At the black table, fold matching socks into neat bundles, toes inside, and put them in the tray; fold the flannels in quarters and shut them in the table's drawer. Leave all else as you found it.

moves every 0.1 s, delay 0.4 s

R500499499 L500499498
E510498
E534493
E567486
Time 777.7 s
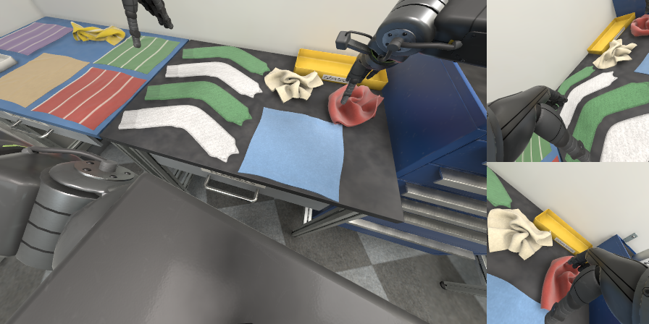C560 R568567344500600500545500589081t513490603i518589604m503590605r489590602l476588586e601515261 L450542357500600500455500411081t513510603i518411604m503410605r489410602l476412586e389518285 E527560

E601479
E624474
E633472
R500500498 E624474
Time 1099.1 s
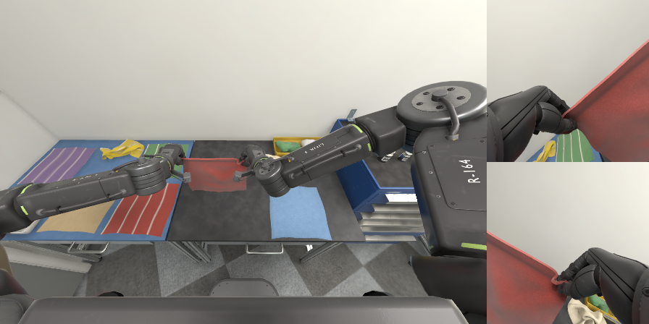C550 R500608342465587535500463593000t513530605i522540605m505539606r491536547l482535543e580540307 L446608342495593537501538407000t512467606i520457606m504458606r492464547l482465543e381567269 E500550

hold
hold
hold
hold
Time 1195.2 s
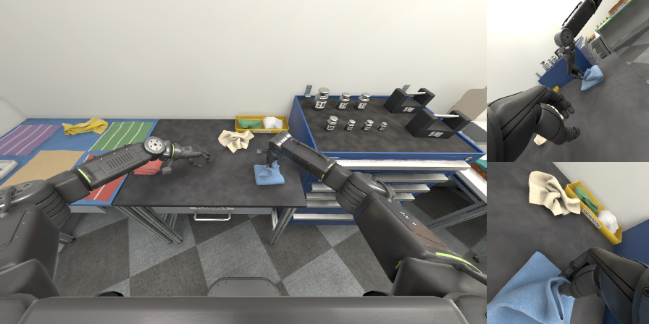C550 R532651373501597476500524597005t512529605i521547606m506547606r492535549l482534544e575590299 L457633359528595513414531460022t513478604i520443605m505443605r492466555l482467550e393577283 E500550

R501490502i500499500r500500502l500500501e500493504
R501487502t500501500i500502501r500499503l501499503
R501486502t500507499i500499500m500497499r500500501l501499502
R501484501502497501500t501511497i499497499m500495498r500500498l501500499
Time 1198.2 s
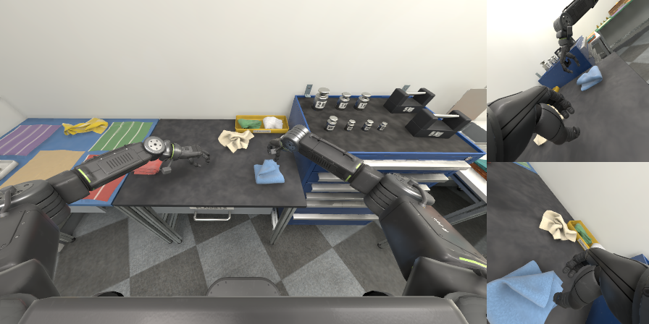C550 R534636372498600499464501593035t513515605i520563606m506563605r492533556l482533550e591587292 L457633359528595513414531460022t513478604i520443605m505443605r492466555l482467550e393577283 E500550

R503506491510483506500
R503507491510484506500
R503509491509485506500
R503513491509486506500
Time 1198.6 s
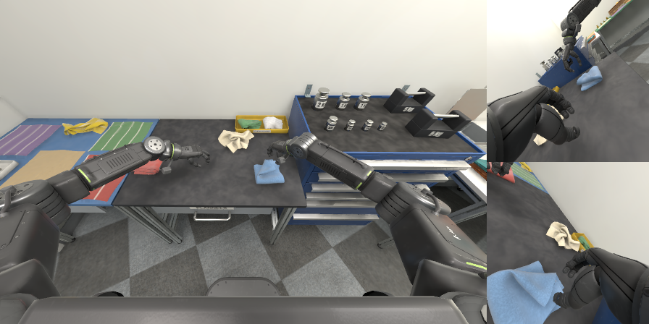C550 R534637370492599509448488585035t513515605i520563606m506563605r492533556l482533550e597587288 L457633359528595513414531460022t513478604i520443605m505443605r492466555l482467550e393577283 E500550

R503518492507487507500
R502522495506488506500
R501525498505491505500
R499528499
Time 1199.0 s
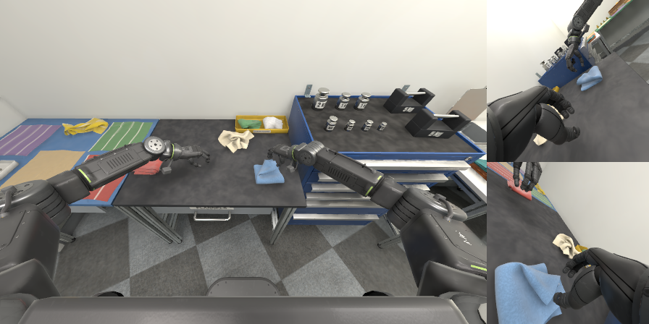C550 R535640368483597518435475572035t513515605i520563606m506563605r492533556l482533550e600588284 L457633360528595513414531460022t513478604i520443605m505443605r492466555l482467550e393577283 E500550

R498525499 L500499499
R498516499
hold
hold
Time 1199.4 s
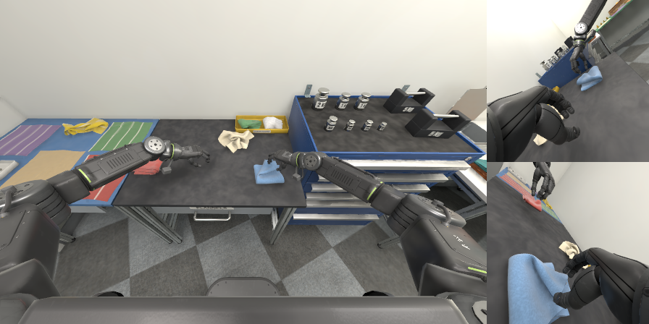C550 R535648367474594522428466561035t513515605i520563606m506563605r492533556l482533550e598593282 L457633360528595513414530460022t513478604i520443605m505443605r492466555l482467550e393577283 E500550

hold
hold
Rt499501500
R500499500
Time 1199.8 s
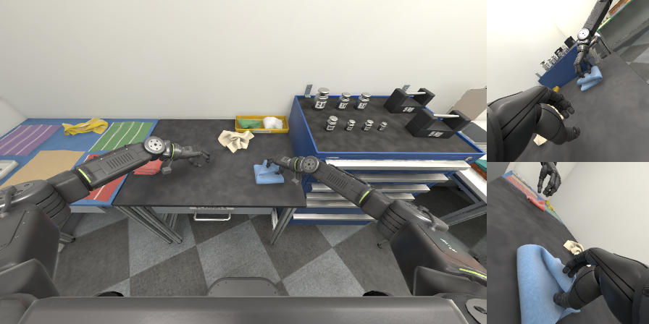C550 R534652367474594522428466560035t513515605i520563606m506563605r492533556l482533550e596596282 L457633360528595513414530460022t513478604i520443605m505443605r492466555l482467550e393577283 E500550

R499499500
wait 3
R500499499t500503500i500496500m500498501
Rt500506500i500494500m500495500
Ri500494500
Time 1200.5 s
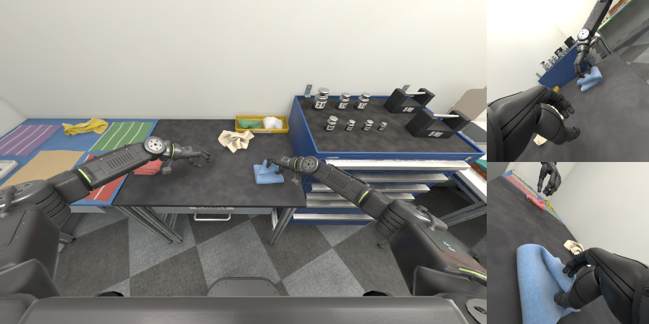C550 R534652367474594522428466560035t512516605i520563606m506563605r492533556l482533550e595596282 L457633360528595513414530460022t513478604i520443605m505443605r492466555l482467550e393577283 E500550

Rt500505500i500494500m500494500
Rt500505500i500494500m500495500
Rt500505500i500494500m500495500
Rt500505500i500493500m500494500
Rt500505500i500493500m500495500
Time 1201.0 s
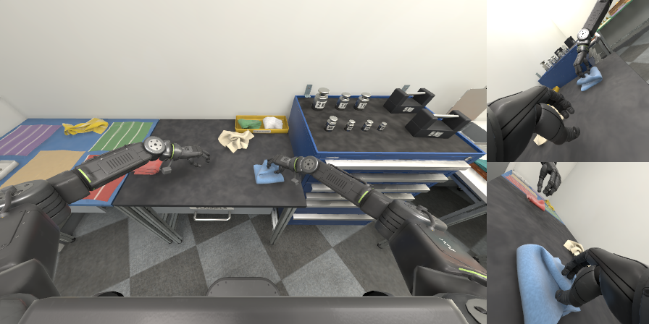C550 R534652367474594522428466560024t512521605i520556606m505558605r492533556l482533550e595596282 L457633360528595513414531460022t513478604i520443605m505443605r492466555l482467550e393577283 E500550

Rt500506500i500493500m500494500
Rt500506499i500493499m500494499
Rt500506500i500492499m500494500
Rt500506500i500492498m500494500
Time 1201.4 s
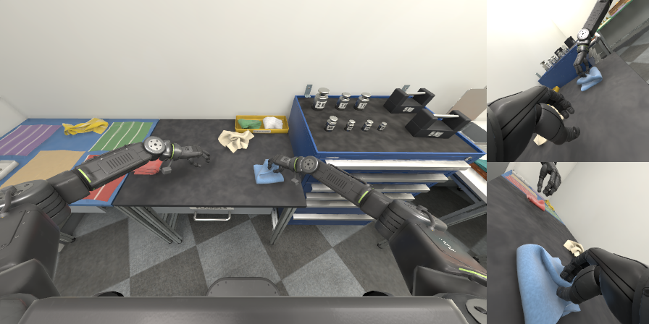C550 R534652367474594522428466560012t512526605i520549606m506552606r492533556l482533550e595596282 L457633360528595513414531460022t513478604i520443605m505443605r492466555l482467550e393577283 E500550

Rt500507500m500494500
Rm500493499
Rt500506498
Rt501513497i497494498m499494497
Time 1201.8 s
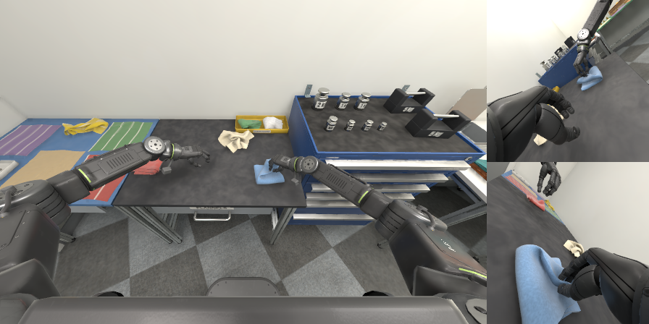C550 R534652367474594522428466560003t512529606i522543606m506546607r492533556l482533550e595596282 L457633360528595513414531460022t513478604i520443605m505443605r492466555l482467550e393577283 E500550

Rt501518494i496492497m498492495r500500498l500500498
Rt502521493i496491496m498491494
Rm499490495r500500497
R499500500l500500498
Rr500500498
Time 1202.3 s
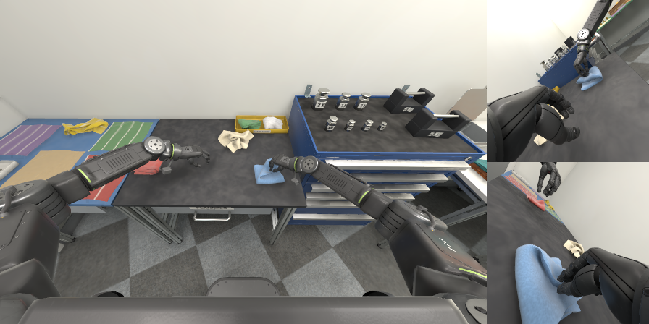C550 R534652367474594522428466560001t512530606i521542605m505545607r492533555l482533549e595596282 L457633360528595513414531460022t513478604i520443605m505443605r492466555l482467550e393577283 E500550

R498499500r500500498l501500498
Rr500500498l501500498
R498499500r500500498
Rr500500498l500500498
Rr500500498
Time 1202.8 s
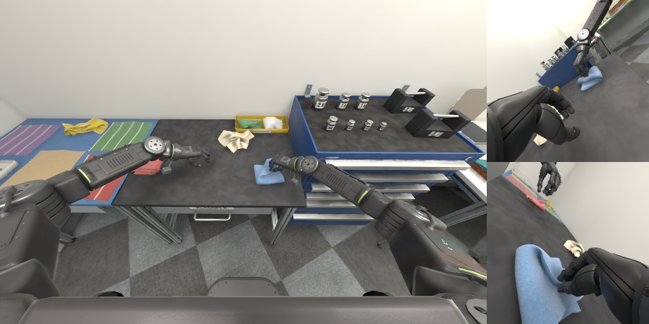C550 R534652368474594522428466560000t513531606i521542605m507545607r492533552l482533547e595596282 L457633360528595513414530460022t513478604i520443605m505443605r492466555l482467550e393577283 E500550

R499499500
Rr500501499l500501499
R499499500
hold
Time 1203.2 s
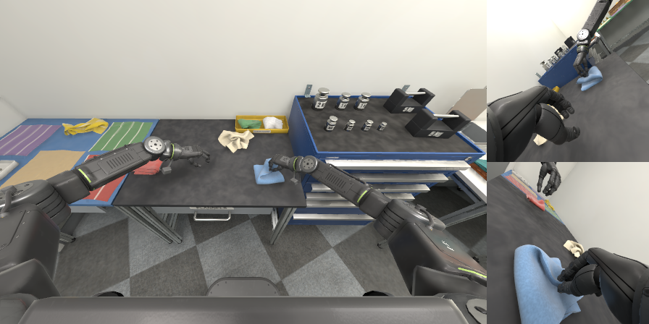C550 R534652368474594522428466560000t513531606i521542605m507545607r492533549l482533544e595596283 L457633360528595513414531460022t513478604i520443605m505443605r492466555l482467550e393577283 E500550

Rr499501499l500501499
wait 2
R498493500499501499500r500501499
R496486500498501497500
R493479501496502495500
R492477502495502494500r500501500e504476516
R491478502494503494500
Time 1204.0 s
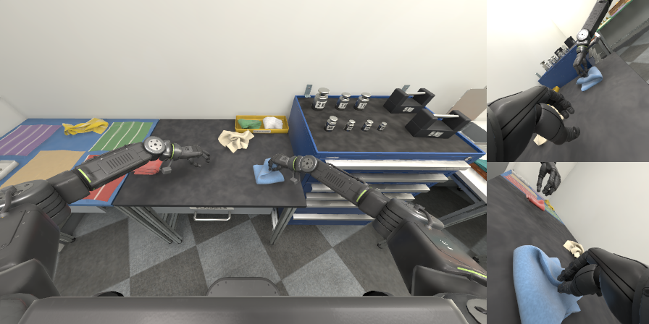C550 R533652368474594522428466560000t513531606i521542605m507545607r491535547l482535543e594595283 L457633360528595513414531460022t513478604i520443605m505443605r492466555l482467550e393577283 E500550

R489480503493503493500
R486483504493503492500
R484485504492504492500
R483487505492504491500
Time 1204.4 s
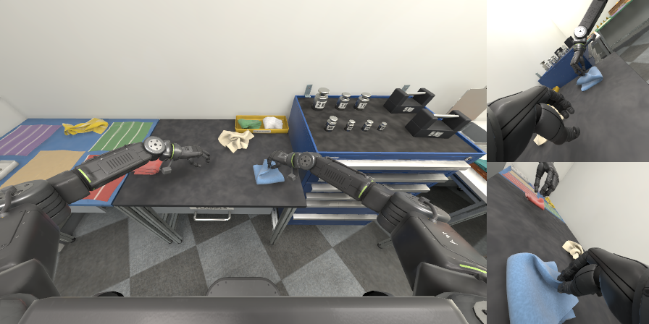C550 R531646369480596518428473564000t512530606i521542605m507545607r492536547l482535543e596588287 L457633360528595513414530460022t513478604i520443605m505443605r492466555l482467550e393577283 E500550

R483490505492504491500
R484495505492503491500
R485499504492503492500
R487503504492503492500
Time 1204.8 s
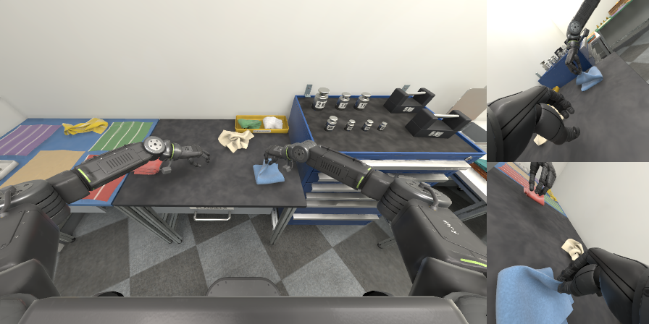C550 R527641370489599510429485568000t512530606i521541605m507545607r492536547l482535543e593584293 L457633359528595513414530460022t513478604i520443605m505443605r492466555l482467550e393577283 E500550

R489506503492503493500
R490509503493502493500
R491511502494502493500
R493512502495502494500
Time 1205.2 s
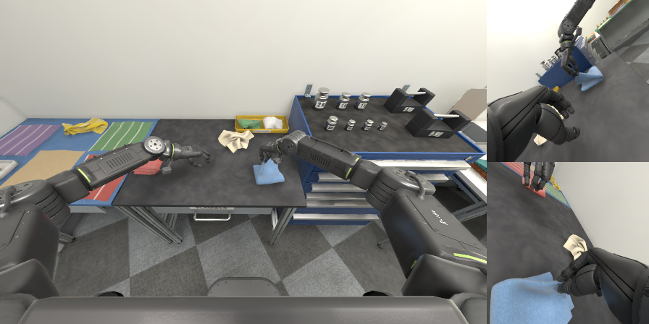C550 R522640372499600501430499572000t512530606i521541605m507545607r492536547l482535543e585582298 L457633359528595513414530460022t513478604i520443605m505443605r492466555l482467550e393577283 E500550

R494511502495502495500
hold
hold
hold
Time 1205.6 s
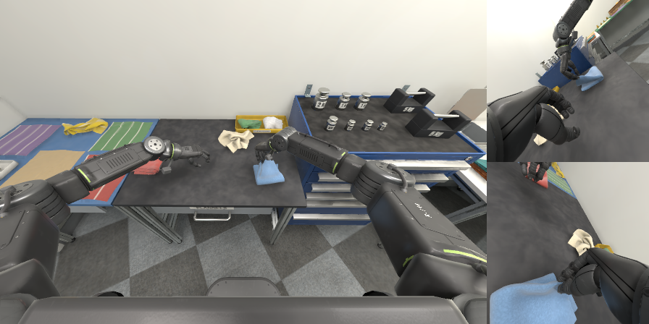C550 R519644373506600493432510573000t512530606i521541605m507544607r492536547l482535543e578582302 L457633359528595513414530460022t513478604i520443605m505443605r492466555l482467550e393576283 E500550

hold
hold
hold
R501500498
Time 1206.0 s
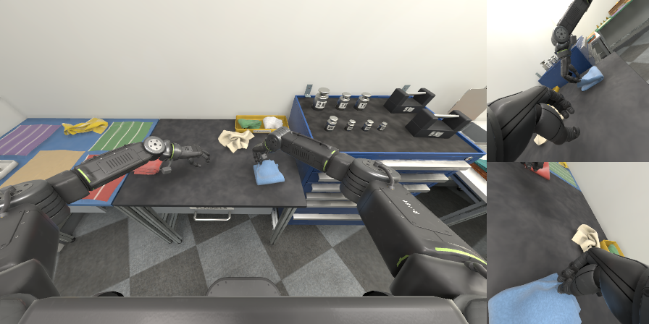C550 R518646373509599490434514574000t512530606i521541605m507544607r492536547l482535543e574582303 L457633359528595513414531460022t513478604i520443605m505443605r492466555l482467550e393576283 E500550

hold
hold
R501500499
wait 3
R498502500499500498500
R495505501497500497500
R492507503496500496500
R492508503496500496500
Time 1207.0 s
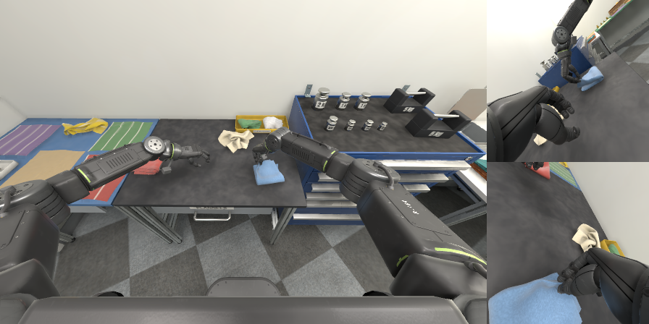C550 R518646373509599490434514574000t512530606i521541605m507544607r492536547l482535543e574582303 L457633359528595513414531460022t513478604i520443605m505443605r492466555l482467550e393577283 E500550

R494505502497500497500
hold
hold
hold
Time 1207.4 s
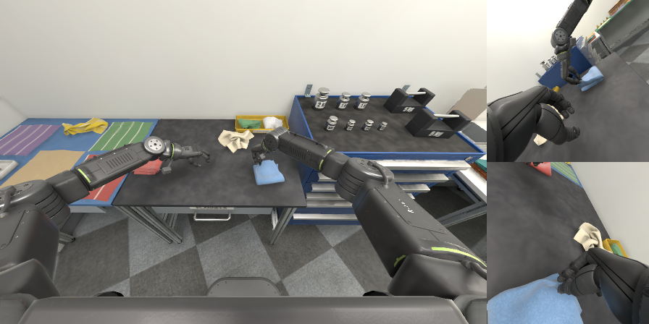C550 R516648374512598486434519573000t512530606i521541605m507544607r492536547l482535543e568582304 L457633359528595513414530460022t513478604i520443605m505443605r492466555l482467550e393576283 E500550

hold
Rt502518494i497494497m498493496
Rt501506497i500504500m499503498r500499501l501498502
R500499499t501492499i500515501m499514499r500498506l501498504
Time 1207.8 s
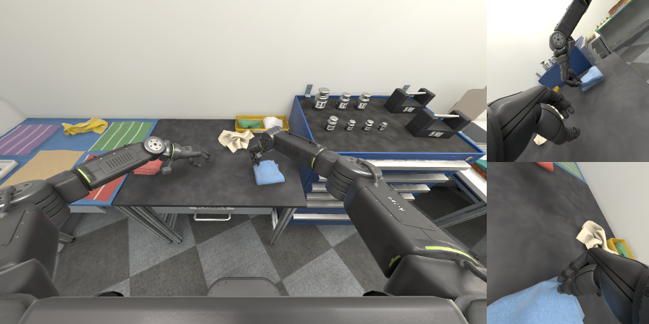C550 R516649374514598485434521573000t512530606i521541605m507544607r492536547l482535543e566582305 L457633359528595513414531460022t513478604i520443605m505443605r492466555l482467550e393576283 E500550

Rt501487498i500518500m500516499r500499505l501498507
Rt501485499i499518500m499515500r500499504
Rt500491500i499509500m500507500l500500503
Rt500497500m500502500r500500502
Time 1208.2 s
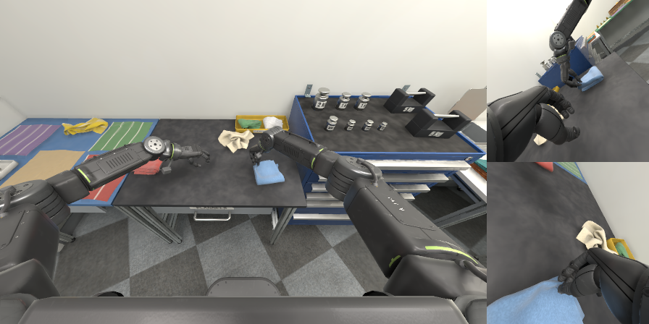C550 R516649374514598485434521573004t512530605i521546605m506549605r492535549l483534544e566582305 L457633359528595513414531460022t513478604i520443605m505443605r492466555l482467550e393576283 E500550

Rr500500502
hold
Rr500500502
hold
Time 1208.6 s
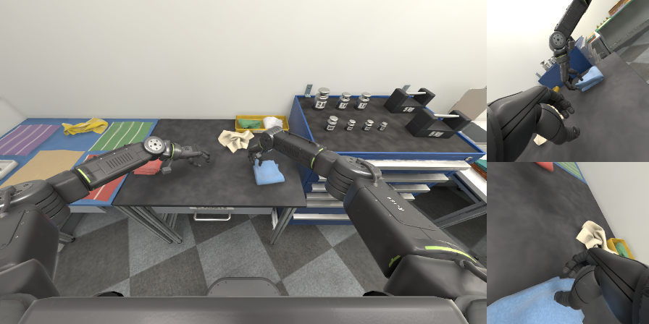C550 R515649374514598485434521573032t513517604i520562606m505562605r492534555l482533550e565582305 L457633359528595513414531460022t513478604i520443605m505443605r492466555l482467550e393577283 E500550

R500500499
R499499500
R498499500
R496496501
R494493502
R493490504
R494488505
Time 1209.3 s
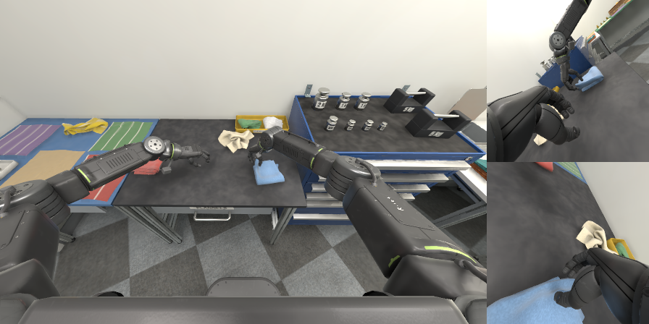C550 R515649375514598485434521573032t513517604i520562606m505562605r492534556l483533550e565582305 L457633359528595513414531460022t513478604i520443605m505443605r492466555l482467550e393577283 E500550

R496486505501502501500
R500484503503504502500
R504482502504506503500
R508480501505507504500
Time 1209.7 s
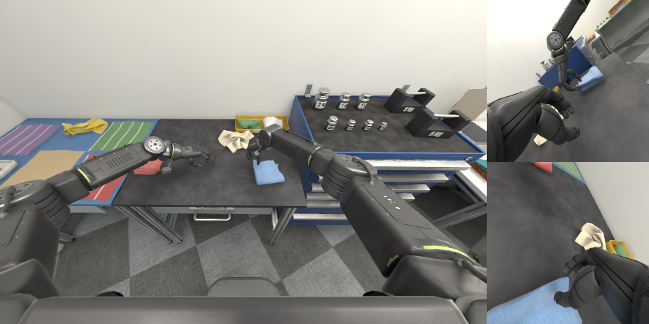C550 R513646377514598485434521573032t513517604i520562606m505562605r492534556l483533550e562581306 L457633359528595513414531460022t513478604i520443605m505443605r492466555l482467550e393576283 E500550

R511481502505508504500e521492499
R513484502505508504500
R514489501505509504500
R515494501504510503500
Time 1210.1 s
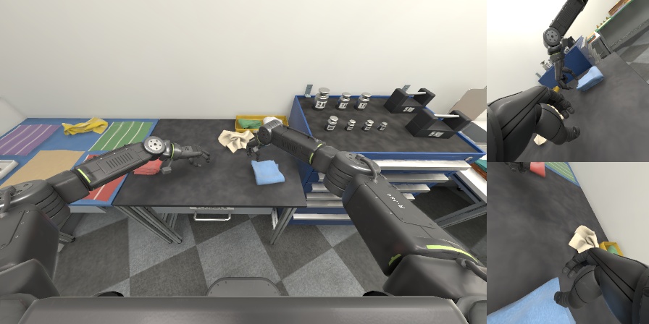C550 R513641378510599488439516577032t513517604i520562606m505562605r492534556l483533550e566579306 L457633359528595513414531460022t513478604i520443605m505443605r492466555l482467550e393576283 E500550

R518497501504512502500
R521499501504512502500
R525501501504512502500
R528502501504512502500
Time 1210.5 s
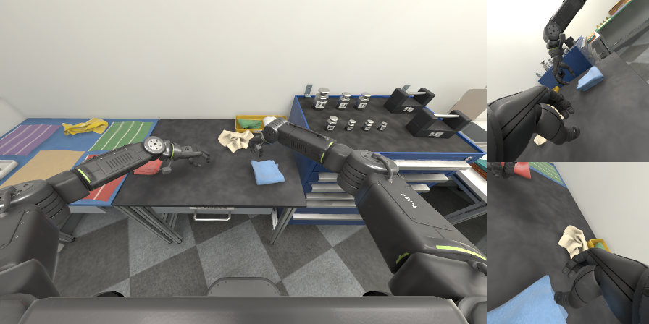C550 R517637379505600493447509584032t513517604i520562606m505562605r492534556l483533550e573577305 L457633359528595513414531460022t513478604i520443605m505443605r492466555l482467550e393576283 E500550

R531503501504512502500
R533504501504512502500
R529505500504510502500
R520503500
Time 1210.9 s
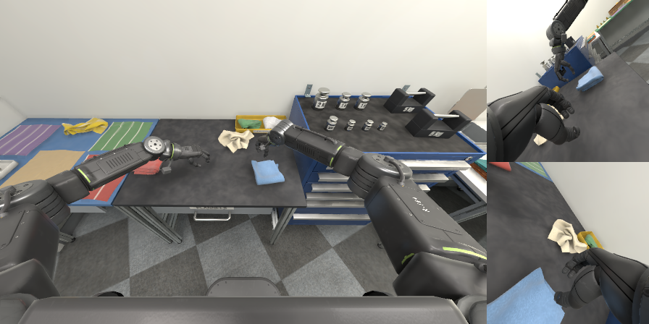C550 R524638380503600496457505590032t513517604i520562606m505562605r492534556l483533550e579578303 L457633359528595513414531460022t513478604i520443605m505443605r492466555l482467550e393577283 E500550

hold
R503500499500501500500
hold
hold
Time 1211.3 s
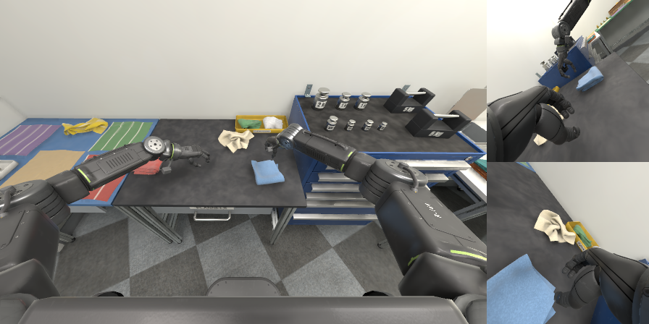C550 R533639381500600500468500595032t513517604i520562606m505562605r492534556l483533550e585580299 L457633359528595513414531460022t513478604i520443605m505443605r492466555l482467550e393577283 E500550

R498501500499501500500
R497503502497502499500
R495507504495504499500
R494509505494505498500
